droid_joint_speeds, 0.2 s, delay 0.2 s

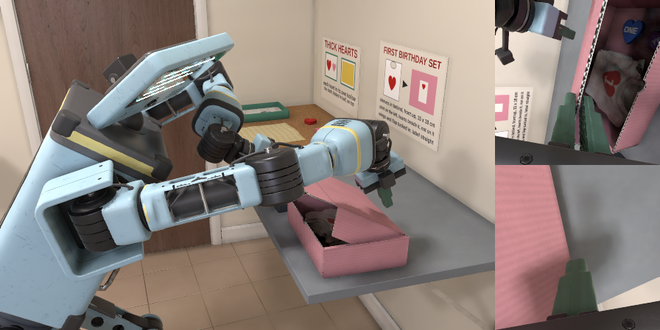R joints 137 16 -105 52 101 -67 -55, 748 -133 127, 36 13 -92, 93 -1 37, 0. L joints 149 1 -100 112 51 -93 21, 522 -70 209, 88 -3 -47, -47 2 -89, 7. Torso joints 294. Base. Camera 170 -1101 672, 21 90 -37, 97 -24 -4

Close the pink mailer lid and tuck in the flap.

[-0.02, 0.00, 0.00, 0.01, -0.01, 0.02, 0.01, 1.00, 0.00, 0.00, 0.00, 0.00, 0.00, 0.00, 0.00, 0.92, 0.000, 0.000, 0.000, 0.00]
